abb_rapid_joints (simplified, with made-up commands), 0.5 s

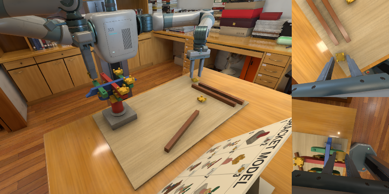R joints 130 59 -110 130 -66 89 -22, 429 -295 988, 0 0 -100, -100 2 0, 34. L joints 92 62 -99 124 87 -83 38, 489 320 797, 1 0 -100, -41 -91 0, 46. Torso joints 578. Base. Camera 1012 -413 1223, -70 45 -56, 58 81 -7
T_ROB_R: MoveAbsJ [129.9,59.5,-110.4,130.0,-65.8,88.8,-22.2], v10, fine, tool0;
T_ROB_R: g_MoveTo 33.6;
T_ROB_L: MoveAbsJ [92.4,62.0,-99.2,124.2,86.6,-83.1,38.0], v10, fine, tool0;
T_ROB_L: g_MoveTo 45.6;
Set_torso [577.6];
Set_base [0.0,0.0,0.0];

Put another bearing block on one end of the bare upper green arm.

T_ROB_R: MoveAbsJ [129.0,59.6,-110.7,130.6,-67.0,88.2,-21.8], v20, fine, tool0;
T_ROB_R: g_MoveTo 27.6;
Set_base [0.1,0.1,0.0];
